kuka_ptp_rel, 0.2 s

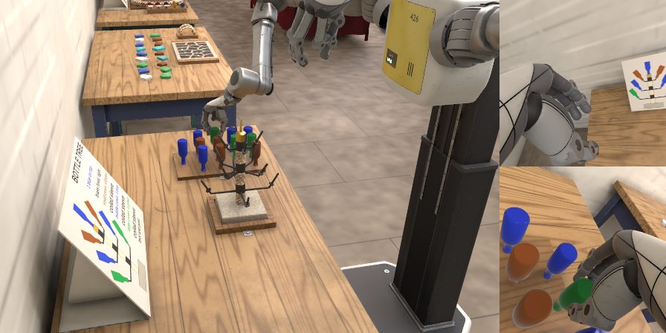R joints 72 65 -119 113 28 -66 141, 584 -379 856, 0 0 -100, 71 -70 0, 27, tips 15 28 134, 25 72 135, 7 71 135, -11 44 68. L joints 104 101 -75 109 -89 80 -120, 529 382 1345, 7 -16 -99, -91 -42 0, 39, tips 14 -23 134, 26 -78 136, 7 -78 136, -11 -43 71. Torso joints 809. Base. Camera 825 1168 1577, -20 -85 -48, -97 22 1

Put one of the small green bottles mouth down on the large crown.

R: PTP_REL {A1 3.69, A2 2.16, A3 0.81, A4 3.43, A5 3.36, A6 -1.58, A7 -3.54}
R: GRIP(11.6)
R: SET_thumb({thumb_x 0.1, thumb_y 1.4, thumb_z 0.0})
R: SET_index({index_x 0.6, index_y -1.1, index_z -0.2})
R: SET_middle({middle_x 0.0, middle_y -1.1, middle_z -0.7})
R: SET_ring({ring_x 0.0, ring_y 0.0, ring_z -1.2})
L: PTP_REL {A1 -0.14, A2 0.08, A3 -0.08, A4 0.13, A5 -0.06, A6 -0.20, A7 0.06}
SET_torso({t1 1.4})
